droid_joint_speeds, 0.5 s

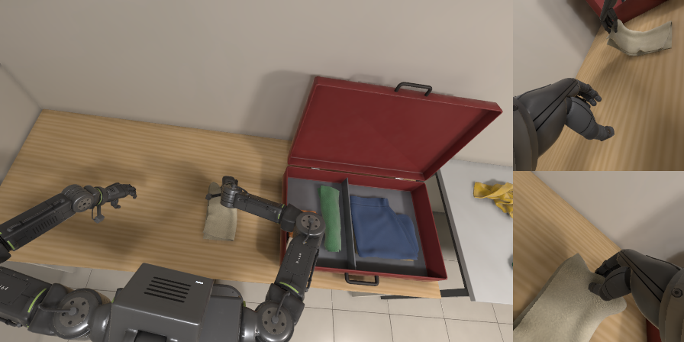R joints 71 29 -97 96 34 -61 85, 553 -46 896, 0 10 -99, 100 4 0, 5, tips 16 33 103, 18 51 106, 4 50 106, -11 44 103, -23 45 92. L joints 83 84 -105 115 89 -34 -15, 439 313 952, 0 0 -100, -74 67 0, 50, tips 12 -9 104, 18 -71 105, 3 -71 105, -11 -71 102, -22 -70 93. Torso joints 787. Base. Camera 112 -88 1965, 45 -7 -89, 7 -99 12

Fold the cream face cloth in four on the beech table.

[0.12, 0.13, 0.01, 0.29, 0.07, -0.08, -0.03, 1.00, 0.000, 0.000, 0.000, 0.000, 0.000, 0.000, 0.000, 0.000, 0.000, 0.000, 0.000, 0.000, 0.000, 0.000, 0.000, 0.00, 0.00, 0.00, 0.00, 0.00, 0.00, 0.00, 0.39, 0.000, 0.000, 0.000, 0.000, 0.000, 0.000, 0.000, 0.000, 0.000, 0.000, 0.000, 0.000, 0.000, 0.000, 0.000, -0.001, 0.000, 0.000, 0.000]
